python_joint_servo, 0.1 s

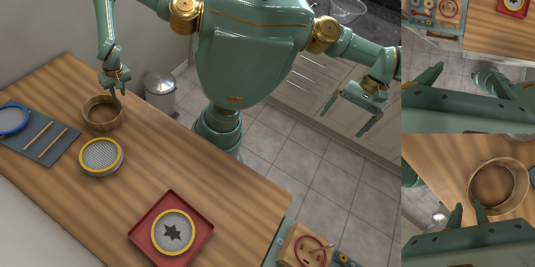R joints 77 120 -102 135 -126 76 -46, 180 -483 103, 0 -1 -100, 67 -75 1, 28. L joints 68 76 -35 135 -122 114 -14, 367 288 322, 34 -21 -92, -55 -83 -2, 110. Torso joints 385. Base. Camera 849 -188 891, -55 6 -83, -7 99 12
right.servo_j([1.349, 2.094, -1.773, 2.349, -2.194, 1.334, -0.807])
right.gripper.move(0.028)
left.servo_j([1.182, 1.335, -0.605, 2.363, -2.121, 1.991, -0.253])
left.gripper.move(0.110)
torso.move(0.385)
base.move(0.000, 0.000, 0.000)

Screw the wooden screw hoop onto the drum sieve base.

right.servo_j([1.343, 2.044, -1.842, 2.314, -2.221, 1.272, -0.756])
left.servo_j([1.183, 1.332, -0.607, 2.362, -2.123, 1.993, -0.253])
